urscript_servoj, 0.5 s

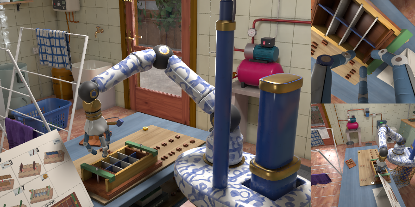R joints -12 51 69 93 -52 81 -18, 346 368 145, 4 -15 -99, -33 93 -16, 37, tips 0 -27 146, 23 13 147, -23 14 147. Torso joints 508. Base. Camera -812 1000 785, 75 -58 -33, -62 -79 -2
servoj([-0.2161, 0.8854, 1.2055, 1.6241, -0.9005, 1.4094, -0.3113])
rq_move(188)
set_thumb([0.000, -0.027, 0.146])
set_index([0.023, 0.013, 0.147])
set_middle([-0.023, 0.014, 0.147])
set_torso([0.508])
set_base([0.000, 0.000, 0.0000])

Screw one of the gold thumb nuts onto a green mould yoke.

servoj([0.1618, 0.8837, 1.2866, 1.7766, -0.9591, 1.3311, -0.6923])
set_index([0.023, 0.013, 0.146])
set_middle([-0.022, 0.013, 0.147])
